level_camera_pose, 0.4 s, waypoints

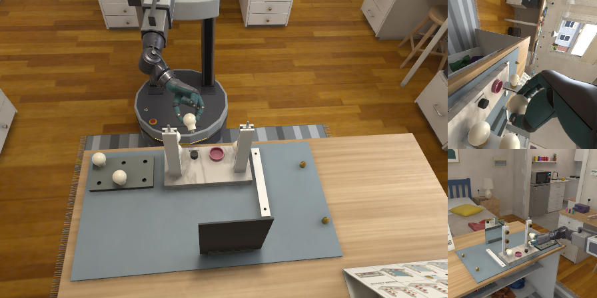R -73 810 671, 15 51 -85, 99 -1 17, 36, tips 15 18 122, 24 68 123, 6 69 123, -8 28 64, -17 31 56. Base. Camera 973, 4 83 56, 100 -5 0
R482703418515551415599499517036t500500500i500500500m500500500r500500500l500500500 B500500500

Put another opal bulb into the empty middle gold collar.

R507702419507507401596527509021t501526493i498489497m499487495r500500498l501500501
